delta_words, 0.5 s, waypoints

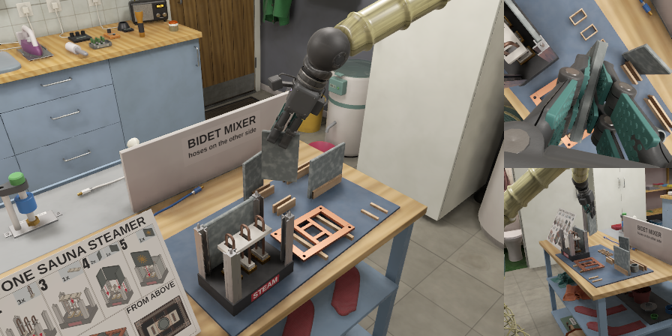R 58 483 881, -41 91 8, 17 -1 98, 9. Camera 788, -1 54 84, 100 2 0

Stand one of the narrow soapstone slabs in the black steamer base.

R left 16 up 46 near 86 cw 32 close 9
